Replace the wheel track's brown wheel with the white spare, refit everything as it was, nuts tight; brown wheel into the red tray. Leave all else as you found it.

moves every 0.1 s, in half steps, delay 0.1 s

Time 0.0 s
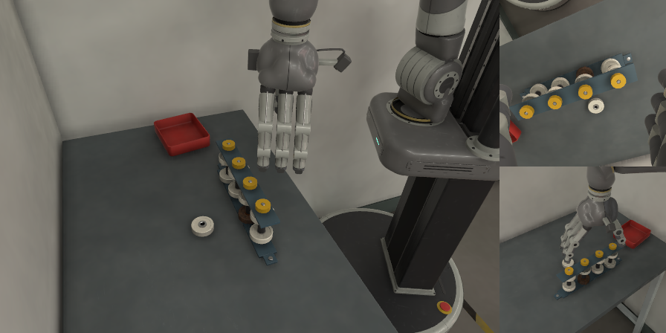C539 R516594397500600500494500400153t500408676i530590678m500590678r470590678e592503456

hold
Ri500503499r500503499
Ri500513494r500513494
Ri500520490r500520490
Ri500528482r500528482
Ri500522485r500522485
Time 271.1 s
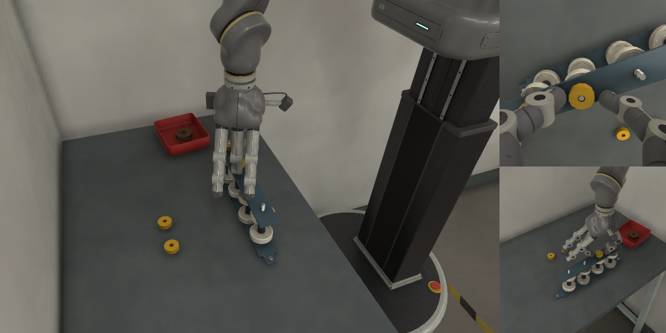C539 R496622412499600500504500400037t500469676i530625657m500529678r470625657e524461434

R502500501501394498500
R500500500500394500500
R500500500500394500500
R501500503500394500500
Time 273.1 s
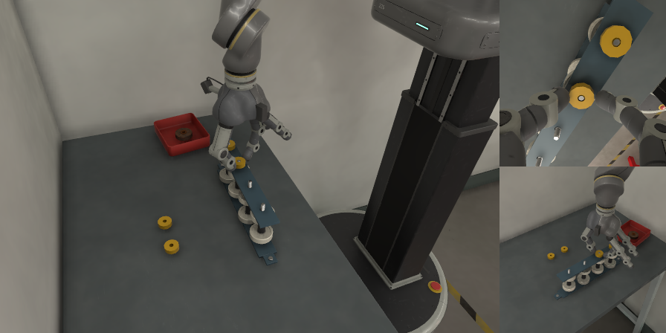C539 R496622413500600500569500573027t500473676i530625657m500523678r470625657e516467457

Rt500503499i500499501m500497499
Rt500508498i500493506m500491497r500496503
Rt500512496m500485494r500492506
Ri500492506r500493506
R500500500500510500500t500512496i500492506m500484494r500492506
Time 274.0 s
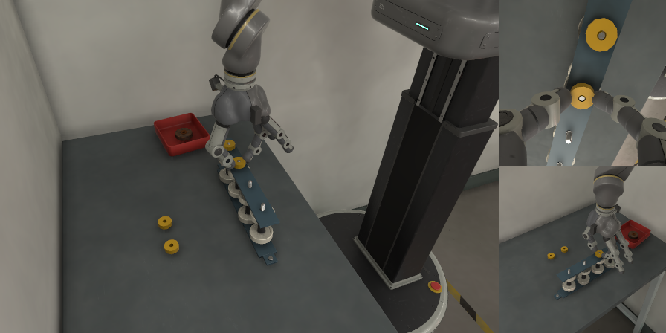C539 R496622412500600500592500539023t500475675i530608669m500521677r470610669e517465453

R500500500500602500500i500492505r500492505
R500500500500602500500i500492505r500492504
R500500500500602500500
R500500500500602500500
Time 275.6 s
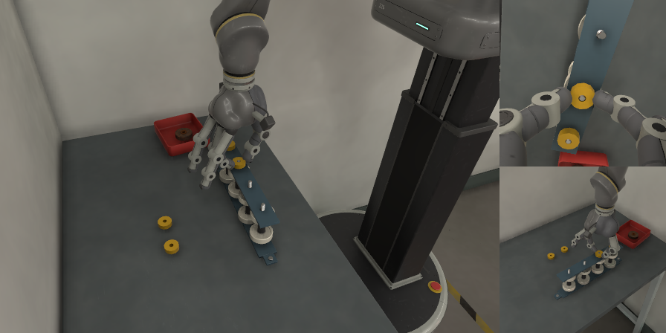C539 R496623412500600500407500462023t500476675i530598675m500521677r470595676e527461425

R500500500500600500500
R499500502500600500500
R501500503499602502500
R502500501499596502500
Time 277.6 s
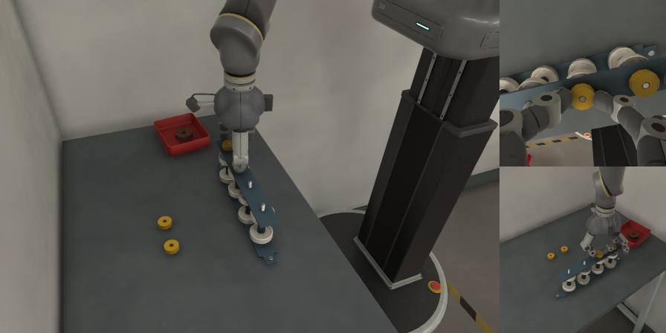C539 R496623412500600500497500600021t500477675i530596676m500520677r470595676e537464406

hold
hold
R499504502500498500500t500524490m500464482
R501502503500494500500t500508498m500487496
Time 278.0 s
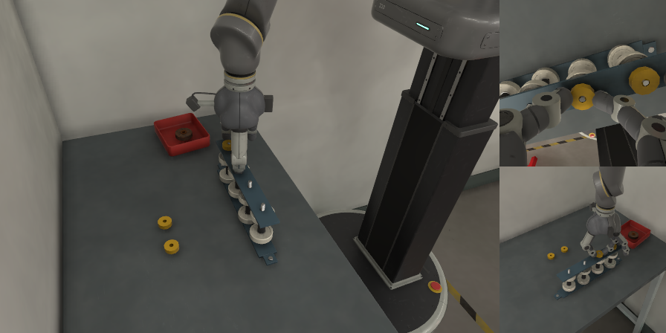C539 R496623412500600500498500600021t500477675i530596676m500521677r470595676e537464406

R501502503501494498500t500499500m500500501
R499502502501496498500t500498500m500502500
R500502500500498500500t500497500m500503500
R502498501t500497499m500504499
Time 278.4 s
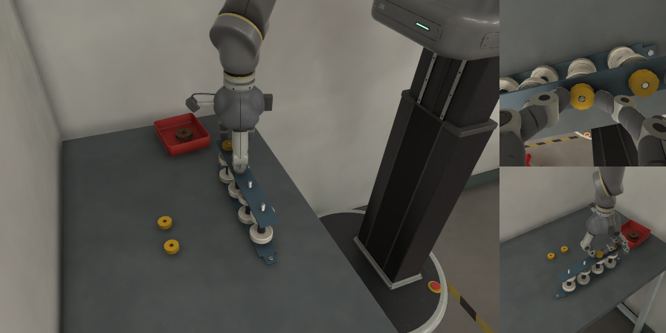C539 R496623412500600500493500600027t500474675i530595676m500523677r470595676e536464407

R501484503500498500500t500494500i500514492m500506500r500514493
R498470499500494500500i500517491r500517491
R488466492500476500500t500497501i500517490m500504501r500521488
R474472485500452500500i500515490r500517488
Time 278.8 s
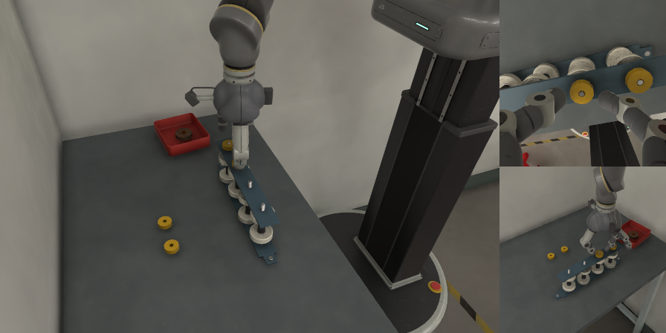C539 R495618412500600500485500599037t500469675i530611668m500528677r470611668e539460408

R461492479501428498500i500513490r500513490
R453508473501410498500i500510492
R448516470500404500500i500506495
R448518470500404500500r500504496
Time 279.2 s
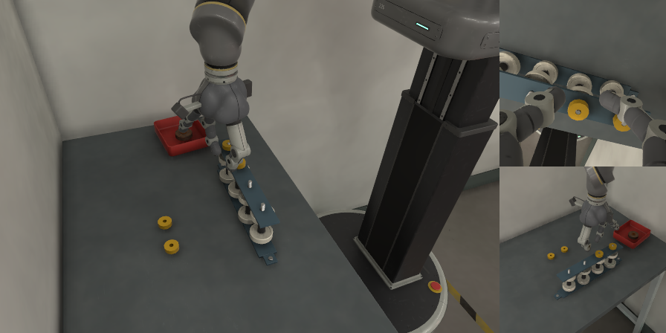C539 R485618406500600500428500570038t500468676i530623658m500529678r470622660e534463411

R450518471500404500500
R451518469497404501500r500503497
R450518471497404501500r500505496
R449518473500404500500
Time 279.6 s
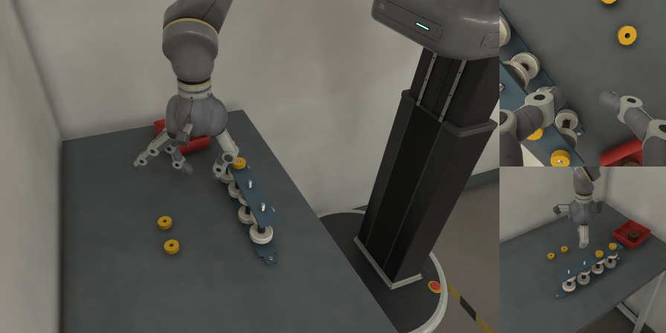C539 R474622400500600500400500502038t500468676i530625657m500529678r470622660e525470416

R450518471500404500500r500503497
R451520469499404502500
R450524471499404502500
R451530472500408500500
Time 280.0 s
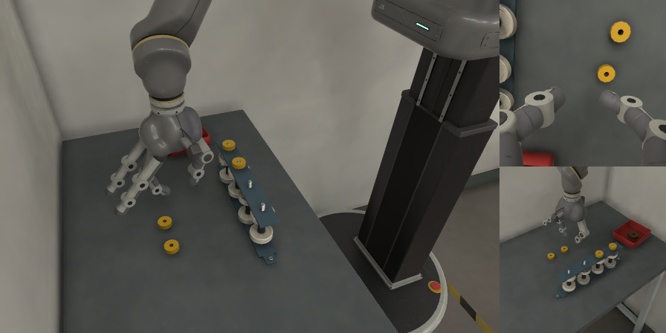C539 R462627393500600501426500433038t500468676i530625657m500529678r470625657e517480420

R462548477500428500500
R476564486497452501500
R488558492497476501500
R496540499
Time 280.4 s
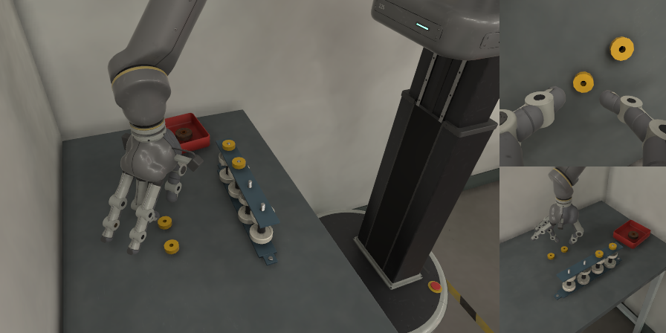C539 R456639390501600500458501409038t500468676i530625657m500529678r470625657e511494422

R501520498
hold
hold
hold
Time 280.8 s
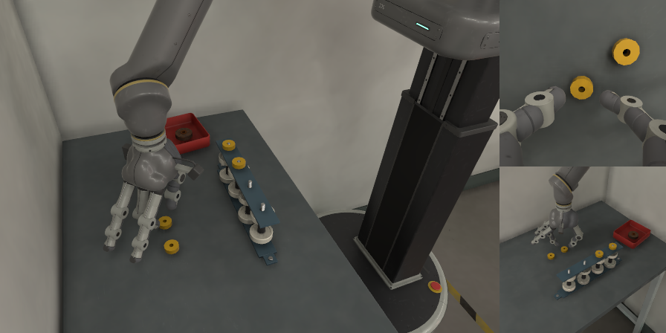C539 R456641389500600500458500409038t500468676i530625657m500529678r470625657e510496422

R500512500
R502526501
R502530501
R500522500
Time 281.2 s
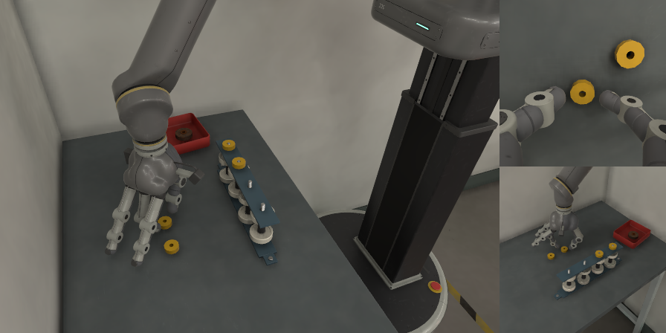C539 R456646390500600500458500409038t500468676i530625657m500529678r470625657e510500422

R500512500
hold
hold
Rt500504500m500496500
Rt500505500
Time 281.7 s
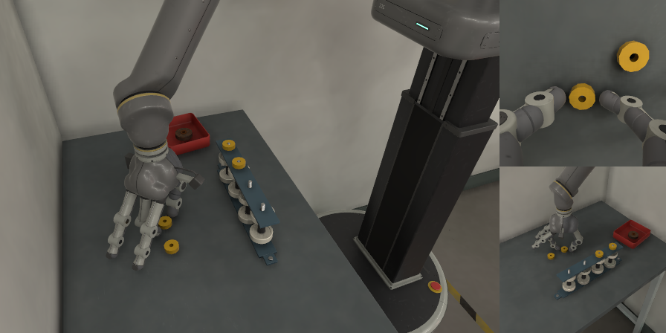C539 R456647390500600500458500409037t500469676i530625657m500529678r470625657e510501421

Rm500496500
Rt500505500m500496500
Rt500505500m500496500
Rt500505500m500496500
Rt500502500m500498500r500499501
Rt500505498i500497503m500492497r500496504
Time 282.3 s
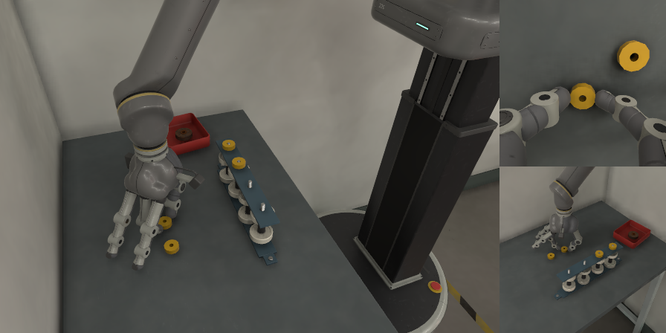C539 R456647390500600500458500409026t500475676i530625657m500523678r470625657e510501421

Rt500509497i500493506m500485495r500493506
Rt500511496i500493506m500483494r500493506
Rt500511496i500492506m500483494r500492506
Rt500512496i500492506r500492506
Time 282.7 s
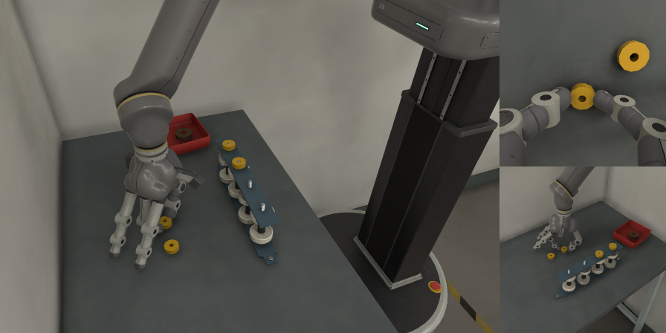C539 R456647390500600500458500409023t500476675i530618663m500521677r470618663e510501421

R500498500i500492506r500492506
R500484500i500492505r500492505
R503466499500496500500i500492505r500492505
R511442502500486500500i500493504r500492505
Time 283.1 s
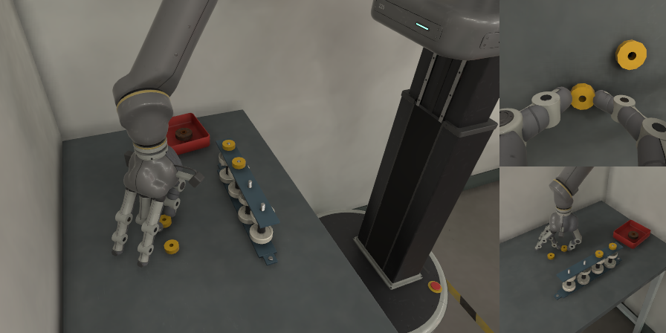C539 R456643389500600500459500409023t500476675i530607670m500521677r470607670e510498422

R521424505500474500500i500492504r500492505
R537420506500448500500
R555426508500426500500i500494503r500496502
R565442510501412498500i500494503
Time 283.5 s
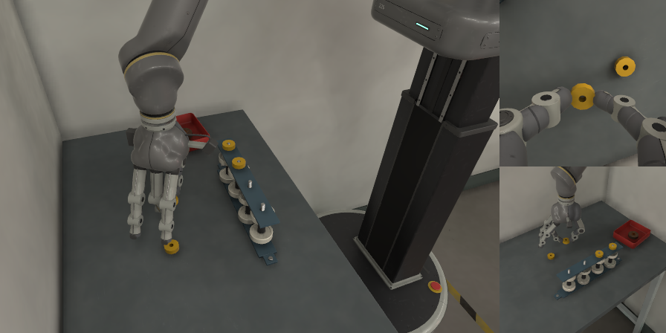C539 R464627391499600499496499400023t500476675i530600674m500521677r470600674e514480427

R570458511503404499500
R571468509501402498500i500496502r500498500
R573470510501404498500
R571472512501404498500r500497501e520458523
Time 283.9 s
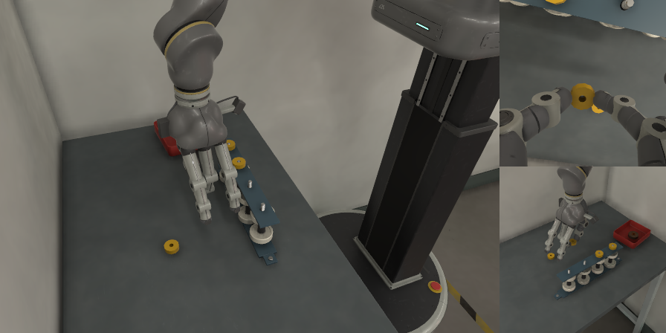C539 R480618393499600500565500424023t500476675i530595676m500521677r470597675e519468434

R570474511501404498500r500497501
R571476509501402498500
R568482510501406498500
R558496508500422500500
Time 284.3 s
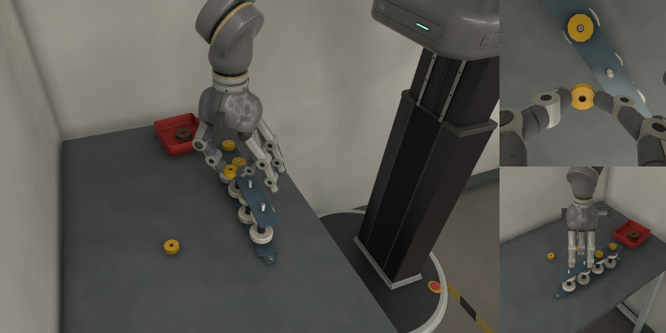C539 R496613395500600500599500489023t500476675i530595676m500521677r470595676e523460439

R544512506500440500500
R527522503501466498500
R511528502499488497500
R502520501
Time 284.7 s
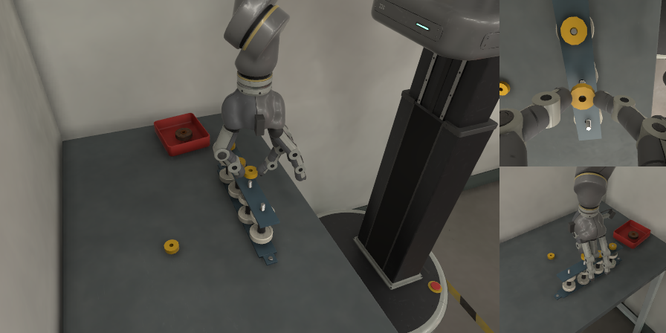C539 R502617396500600500598500519023t500476675i530595677m500521677r470594676e522461439

hold
hold
hold
hold
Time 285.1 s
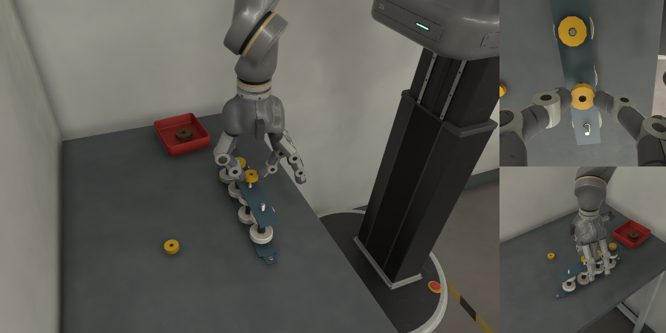C539 R503618396500600500598500518023t500476675i530595677m500521677r470594676e521462439

R497502501
R498504499
R498508499
R500510500
R500510500
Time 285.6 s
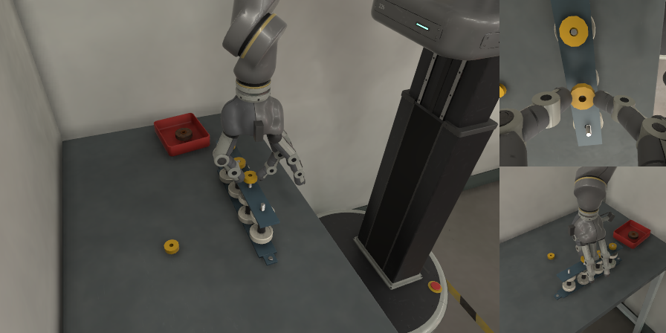C539 R502620396500600500598500518023t500476675i530595677m500521677r470594676e521463438

R500510500
R500510500
R500508500
R499504502
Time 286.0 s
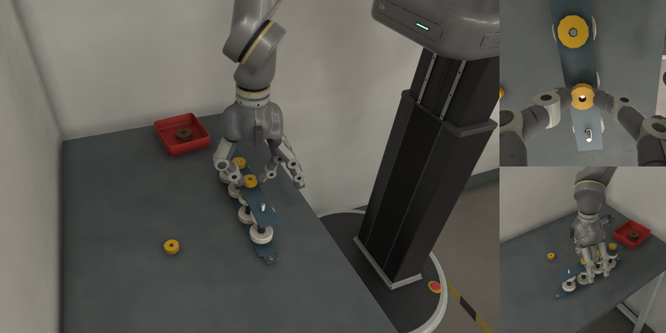C539 R502622396500600500598500518023t500476675i530595677m500521677r470594676e520465437

hold
hold
R500500500502514501500
R500500500502534501500
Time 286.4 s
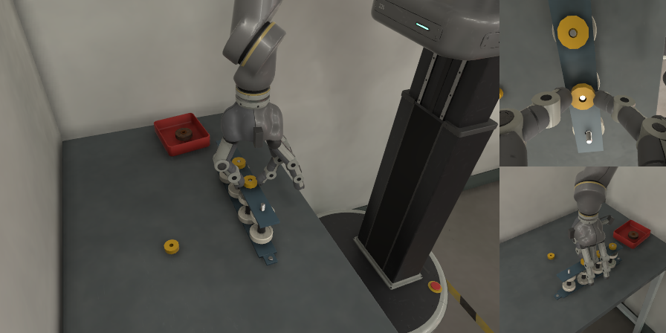C539 R502622396500600500599500514023t500476675i530595677m500521677r470594676e520464436

R500500500500558500500
R500500500500578500500
R500502500500592500500
R500502500500600500500
